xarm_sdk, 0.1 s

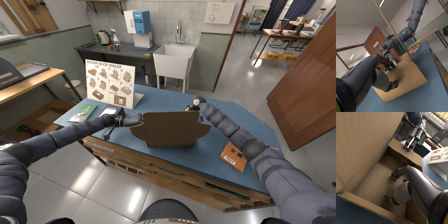R 516 -56 18, -16 1 -99, -5 100 2, 52, tips 15 14 125, 24 80 125, 6 81 125, -10 40 66, -21 39 60. L 498 109 74, 3 -70 -71, -3 71 -70, 37, tips 15 -22 125, 24 -74 126, 6 -74 125, -10 -40 66, -22 -39 59. Base. Head 0 46. Camera 128 0 590, 70 0 -72, 0 -100 0
right.set_servo_cartesian([515.7, -56.4, 18.4, 178.8, -9.4, -176.9])
right.set_gripper_position(459)
right.move_thumb(15.2, 13.6, 124.5)
right.move_index(23.8, 79.9, 125.1)
right.move_middle(6.4, 81.0, 125.1)
right.move_ring(-9.7, 39.8, 65.7)
right.move_little(-21.4, 39.3, 59.6)
left.set_servo_cartesian([498.3, 108.9, 74.0, -135.4, -0.1, -177.8])
left.set_gripper_position(331)
left.move_thumb(14.7, -21.6, 124.6)
left.move_index(24.5, -73.9, 126.1)
left.move_middle(6.1, -74.1, 125.3)
left.move_ring(-9.8, -40.3, 65.7)
left.move_little(-21.5, -39.1, 59.4)
base.move(0.0, 0.0, 0.0)
head.move(0.0, 45.8)

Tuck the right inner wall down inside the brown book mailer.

right.set_servo_cartesian([515.2, -57.9, 7.0, 180.2, -10.2, -177.2])
right.set_gripper_position(504)
right.move_thumb(14.5, 13.4, 124.7)
right.move_index(23.8, 79.4, 125.0)
right.move_middle(4.4, 89.0, 129.1)
right.move_ring(-9.7, 39.8, 65.1)
right.move_little(-21.3, 39.3, 59.7)
left.set_servo_cartesian([500.0, 103.1, 60.5, -148.9, -0.6, -178.2])
left.set_gripper_position(311)
left.move_thumb(14.8, -21.6, 124.6)
left.move_index(24.2, -72.1, 125.8)
left.move_middle(6.3, -71.8, 125.2)
left.move_ring(-9.8, -40.3, 65.8)
left.move_little(-21.2, -39.1, 58.7)
